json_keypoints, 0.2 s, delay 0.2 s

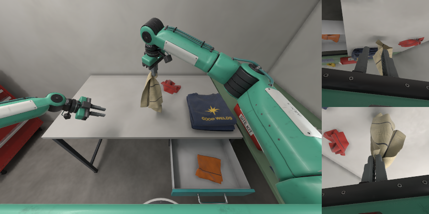R 703 36 1154, 27 1 -96, -76 61 -21, 3. L 587 331 974, 31 -69 -65, 95 17 27, 26. Base. Head 0 45. Camera 137 3 1470, 70 0 -71, 0 -100 0
{"right": {"points": [670.9, 35.0, 1269.8, 711.6, 29.1, 1156.6, 694.0, 43.1, 1151.8]}, "left": {"points": [549.5, 413.5, 1052.5, 608.5, 334.7, 980.1, 565.2, 327.0, 967.6]}, "base": [0.0, 0.0, 0.000], "head": [0.001, 0.785]}

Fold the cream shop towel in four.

{"right": {"points": [650.4, 61.1, 1343.7, 692.4, 56.9, 1230.6, 669.0, 66.0, 1224.5]}, "left": {"points": [571.6, 407.3, 1061.8, 626.3, 312.6, 1006.8, 579.3, 301.1, 1001.3]}, "base": [-0.1, 0.0, 0.000], "head": [0.001, 0.786]}
